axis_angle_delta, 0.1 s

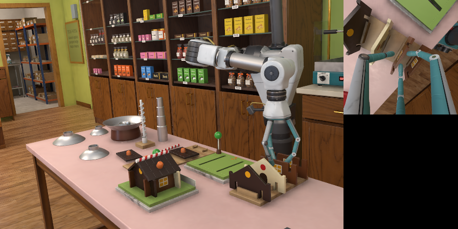R 524 209 78, 0 0 -100, -98 20 0, 41, tips 0 -28 199, 23 14 200, -23 13 200. Base. Camera 1569 654 502, -75 -63 -22, -63 77 -8

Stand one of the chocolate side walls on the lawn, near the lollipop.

position: 0.0 0.0 -1.1; rotation: -0.62 0.76 0.19 0.2; gripper: 4.1; thumb: 0.0 0.0 0.0; index: -0.1 0.0 0.0; middle: 0.0 0.0 0.0
base: 0.0 0.0 0.0
